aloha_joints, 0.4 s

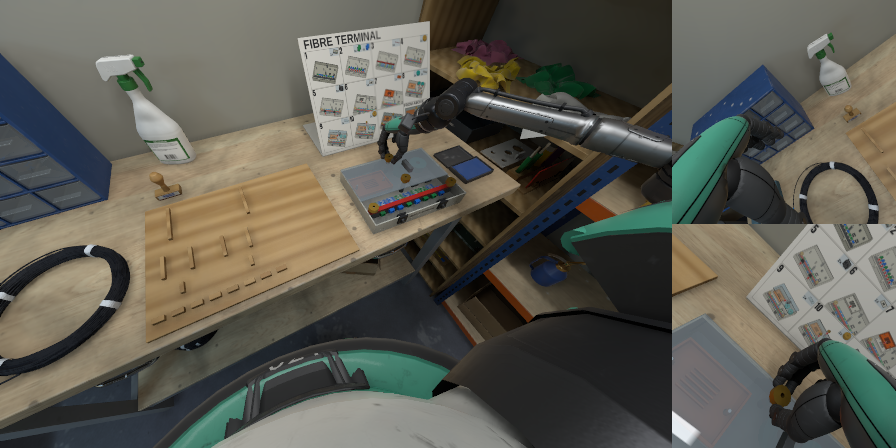R joints 71 72 -78 99 75 -46 13, 535 -328 962, 0 1 -100, 96 29 0, 16, tips 14 32 123, 23 64 125, 6 63 125, -10 40 60, -21 39 54. L joints 93 86 -40 117 89 -105 37, 362 377 1301, 0 -1 -100, -99 -16 0, 96, tips 15 12 123, 21 -106 124, 4 -106 125, -13 -107 122, -28 -104 102. Torso joints 319. Base. Head -18 52. Camera 95 -23 1364, 54 -19 -82, -30 -95 2
[1.621, 1.501, -0.700, 2.036, 1.551, -1.838, 0.639, 1.00, 0.015, 0.012, 0.123, 0.021, -0.106, 0.124, 0.004, -0.106, 0.125, -0.013, -0.107, 0.122, -0.028, -0.104, 0.102, 1.247, 1.264, -1.357, 1.725, 1.310, -0.807, 0.226, 0.17, 0.014, 0.032, 0.123, 0.023, 0.064, 0.125, 0.006, 0.063, 0.125, -0.010, 0.040, 0.060, -0.021, 0.039, 0.054, 0.319, 0.000, 0.000, 0.000, -0.307, 0.907]

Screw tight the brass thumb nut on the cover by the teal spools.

[1.620, 1.502, -0.700, 2.036, 1.551, -1.837, 0.638, 1.00, 0.015, 0.012, 0.123, 0.021, -0.106, 0.124, 0.004, -0.106, 0.125, -0.013, -0.107, 0.122, -0.028, -0.104, 0.102, 1.233, 1.144, -1.340, 1.831, 0.778, -1.252, 1.277, 0.02, 0.017, 0.041, 0.121, 0.022, 0.058, 0.123, 0.006, 0.059, 0.123, -0.010, 0.040, 0.057, -0.021, 0.040, 0.052, 0.319, 0.000, 0.000, 0.000, -0.307, 0.906]
